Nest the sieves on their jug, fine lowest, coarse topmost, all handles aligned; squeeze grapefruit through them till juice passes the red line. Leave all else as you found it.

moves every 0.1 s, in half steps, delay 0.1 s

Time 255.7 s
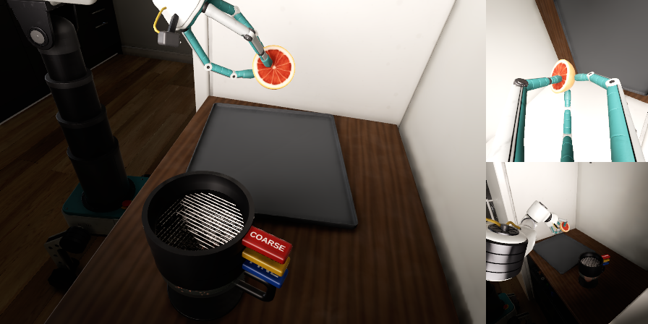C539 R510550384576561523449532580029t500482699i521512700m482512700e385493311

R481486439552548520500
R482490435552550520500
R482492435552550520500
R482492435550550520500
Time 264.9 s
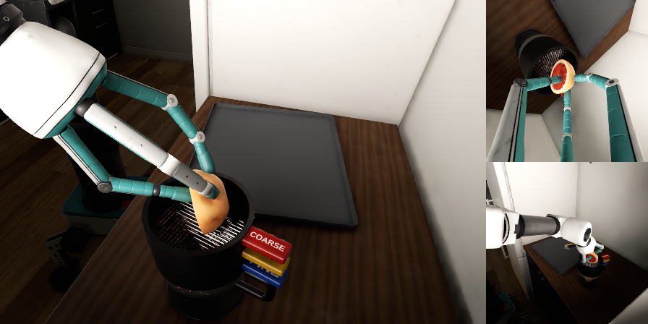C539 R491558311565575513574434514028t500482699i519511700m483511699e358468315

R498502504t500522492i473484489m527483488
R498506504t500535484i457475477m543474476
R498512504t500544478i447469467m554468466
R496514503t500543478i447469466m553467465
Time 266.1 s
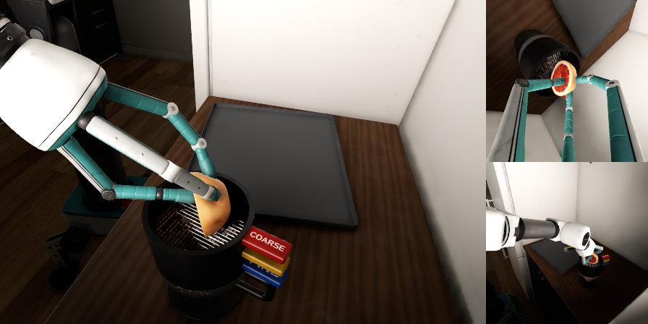C539 R491560311566574513572432515022t500490696i516514698m486515699e359469315

Rm551463466
hold
hold
hold
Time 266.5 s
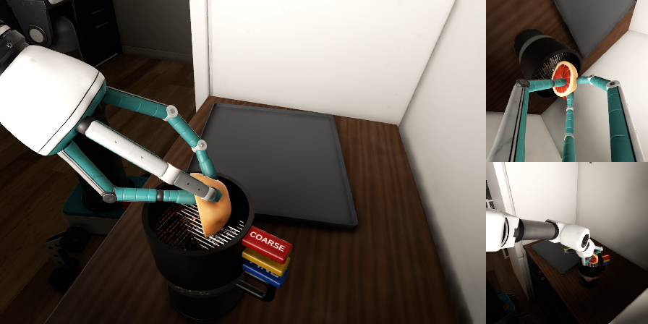C539 R491561311567573513572432515022t500492695i516516698m486517699e359469314

hold
hold
hold
hold
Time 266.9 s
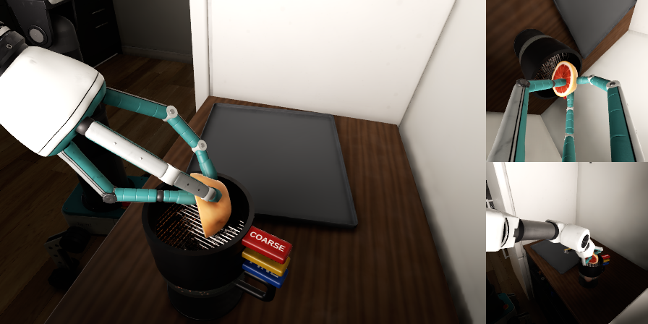C539 R491561311567573513572432515022t500493695i516516698m487517699e359469314

hold
R492532503
R490538503
R488542503
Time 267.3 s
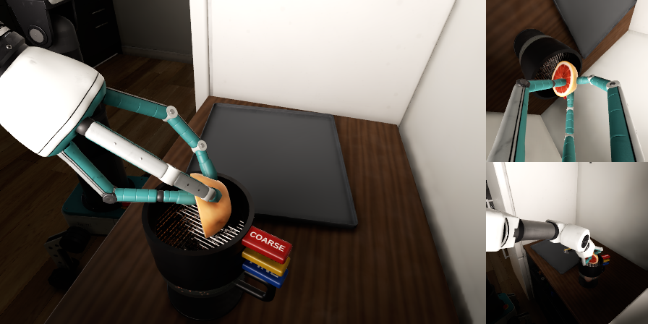C539 R491561311567573513572432515022t500493695i516516698m487517699e359469314

R488546501
R486548500
R486552500t500531484
R484554500
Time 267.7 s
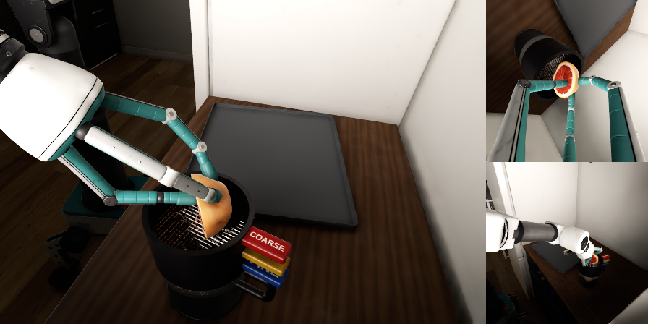C539 R490562311568572513571431515023t500496694i516519698m487520699e360469314

R484558500t500529485
R484560498m550456466
R484564498t500527486
R482566498
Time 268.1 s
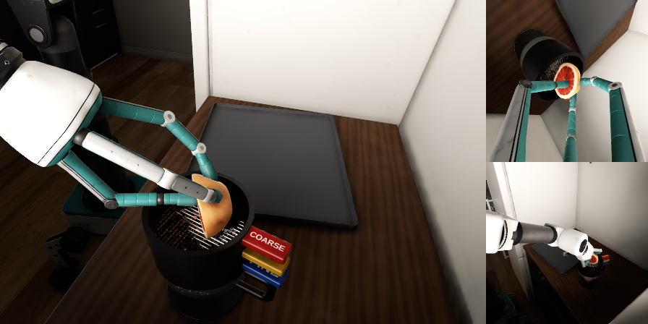C539 R490563311569571513570430515024t500499693i516522698m487524698e360469314

R480570498
R480572498
R480574498t500522488
hold
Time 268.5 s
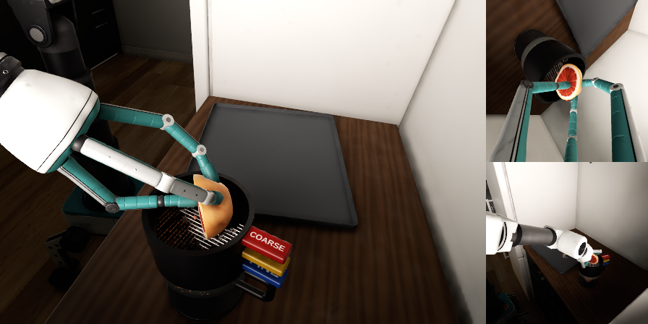C539 R489565311570570513569429515031t500503691i515528698m486528698e360470314

hold
Rm551449466
hold
hold
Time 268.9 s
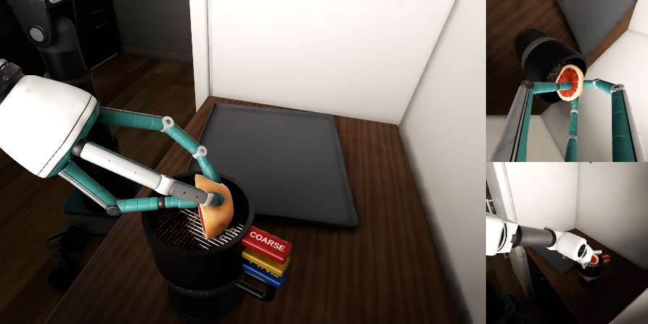C539 R489566311571570513568428515035t500505690i514530697m486530698e360470314

hold
hold
hold
hold
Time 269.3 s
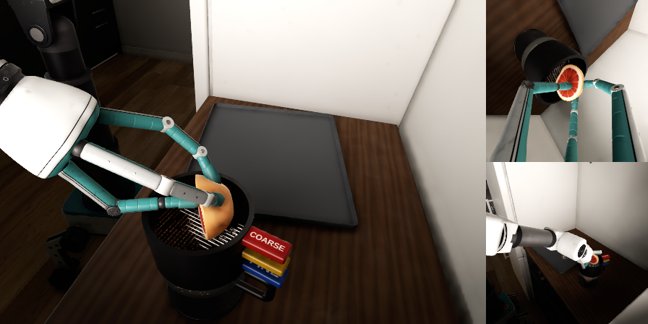C539 R489566311571570513568428515035t500506690i514530697m486530698e360470314

hold
hold
hold
hold
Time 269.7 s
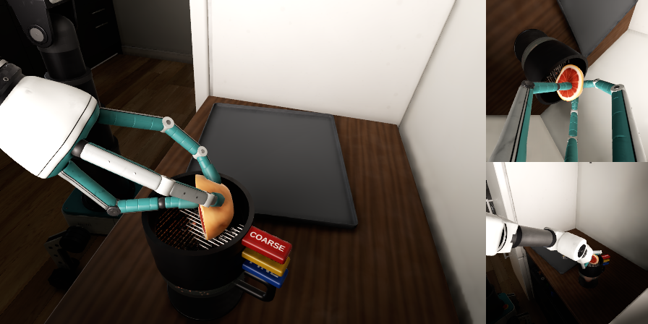C539 R489566311571570513568428515035t500506690i514530697m486530698e360470314

hold
hold
hold
hold
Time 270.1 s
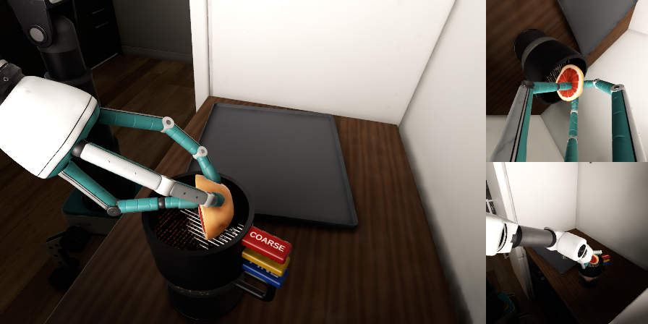C539 R489566311571570513568428515035t500506690i514530697m486530698e360470314

hold
hold
hold
hold
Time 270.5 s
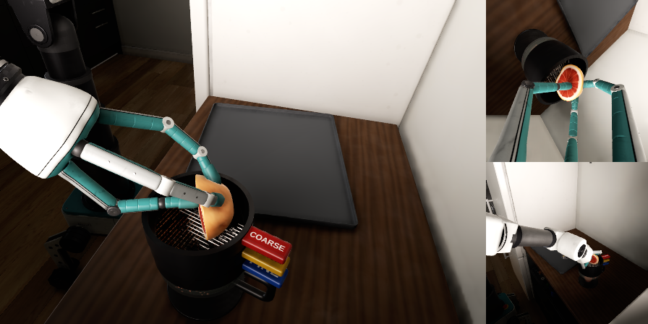C539 R489566311571570513568428515035t500506690i514530697m486530698e360470314

hold
hold
hold
hold
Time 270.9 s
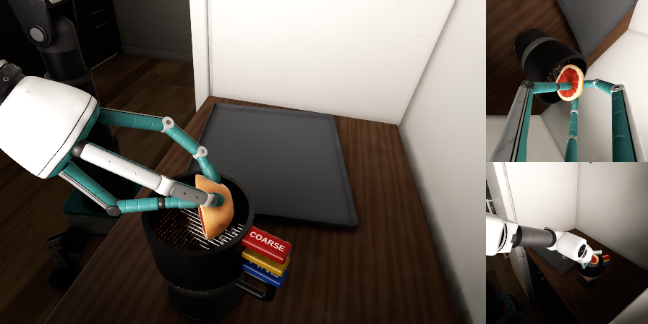C539 R489566311571570513568428515035t500506690i514530697m486530698e360470314

hold
hold
hold
hold
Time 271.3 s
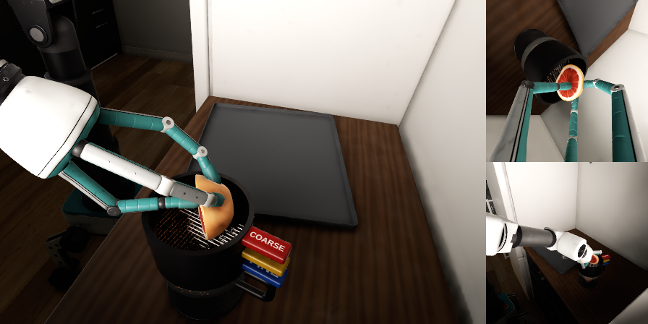C539 R489566311571570513568428515035t500506690i514530697m486530698e360470314

hold
hold
hold
hold
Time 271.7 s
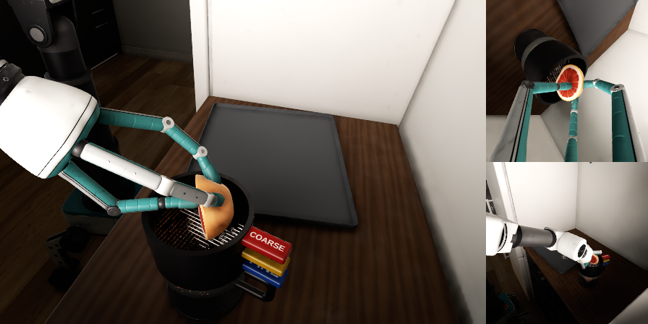C539 R489566311571570513568428515035t500506690i514530697m486530698e360470314

hold
hold
hold
R482554500
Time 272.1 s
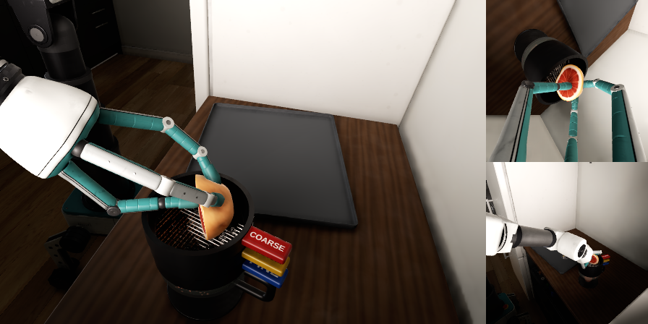C539 R489566311571570513568428515035t500506690i514530697m486530698e360470314

R484544500
R488528501
R492514501
R496502502
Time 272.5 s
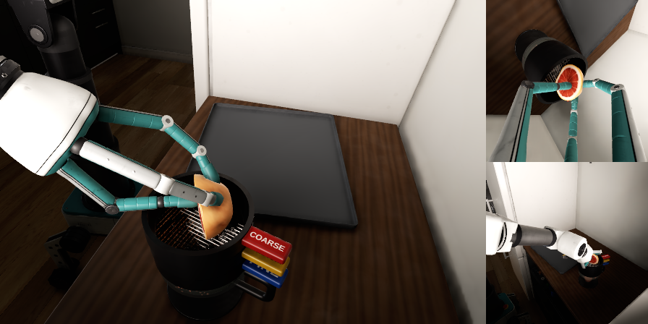C539 R489565311570570513569429515033t500505690i514529697m486529698e360469314

R498494504
R498498504t500524487
Rt500527485
R495510505m552459466
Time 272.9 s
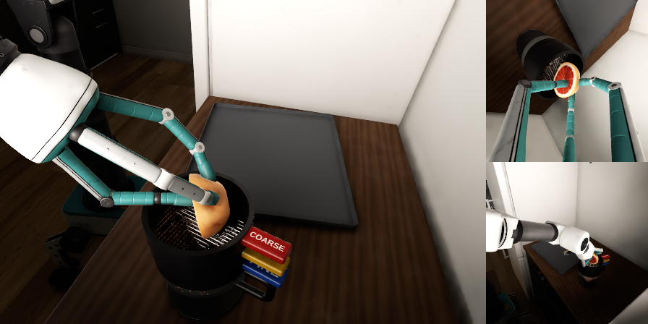C539 R489562310567573513571431514023t500496694i514521698m485520698e359468315

hold
hold
Rt500531484
hold
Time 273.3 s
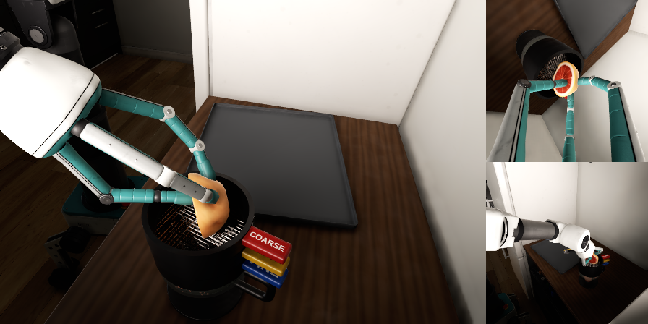C539 R490561311567573513572432514022t500495694i515519698m486518698e359468315

hold
hold
hold
R496508503t500525488i457466475m544464473
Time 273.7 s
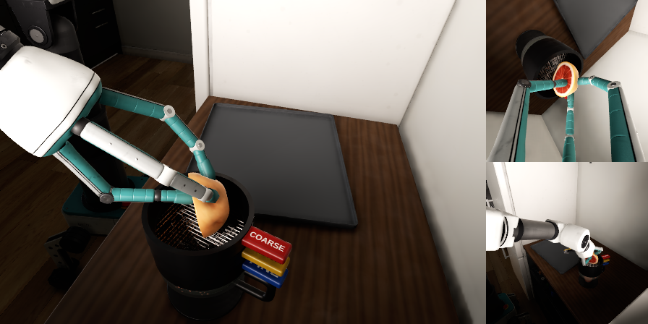C539 R490561311567573513572432514022t500495694i515518698m486518698e359468315

R498498504t500518493i466471483m536469482
R500488504t500513495i472474487m529473486
R502482504t500511496i476478490m526476489
R503476506t500511496i479481491m523479490
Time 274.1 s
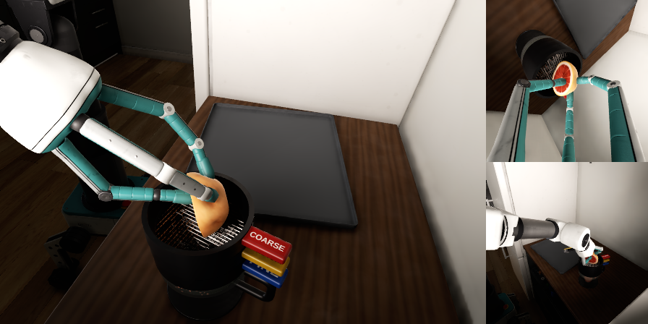C539 R490560311566574513572433514023t500491696i516516698m485516699e359468315

R503472506t500512496i481484492m521482491
R505470507t500512496i482487493m519485492
R503472504t500513496i483488494m518486493
Rt500512496i484489494m518487493
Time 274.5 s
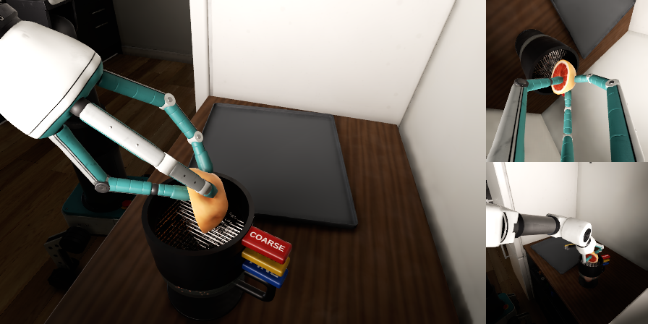C539 R490557311565575513573434514025t500485698i517512699m484512699e358467315

Ri484489495m517488494
Rt500512497i485490495
Rm516488494
hold
